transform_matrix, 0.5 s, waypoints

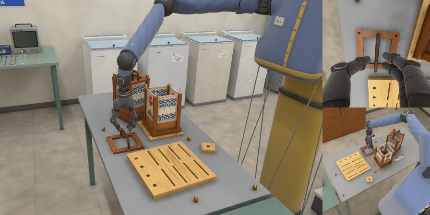R 909 -269 900, 0 1 -100, -100 7 0, 30, tips 0 -27 176, 15 26 178, -15 25 178. Base. Camera 1362 958 1620, -43 -80 -42, -89 46 4
matrix: -0.073 -0.997 0.002 0.909 -0.997 0.073 0.009 -0.269 -0.009 -0.002 -1.000 0.900; gripper: 0.030; thumb: 0.000 -0.027 0.176; index: 0.015 0.026 0.178; middle: -0.015 0.025 0.178
base: 0.000 0.000 0.000

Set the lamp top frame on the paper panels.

matrix: -0.072 -0.997 0.002 0.909 -0.997 0.072 0.009 -0.269 -0.009 -0.001 -1.000 0.865; index: 0.015 0.025 0.178; middle: -0.015 0.026 0.178
